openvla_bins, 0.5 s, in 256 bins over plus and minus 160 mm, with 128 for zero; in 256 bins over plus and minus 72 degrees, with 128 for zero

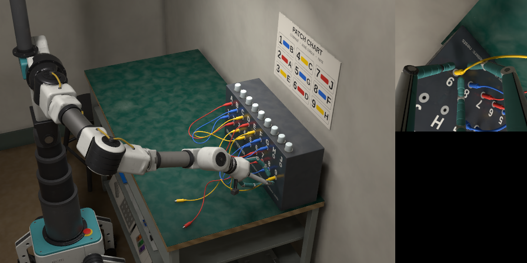R 250 175 2082, 69 29 66, -56 -36 75, 29, tips 0 -21 199, 18 11 200, -18 10 199. Base. Camera 1489, 0 -81 -59

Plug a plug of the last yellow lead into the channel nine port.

126 127 130 126 135 115 42 128 128 128 128 128 128 128 128 128 128 128 128
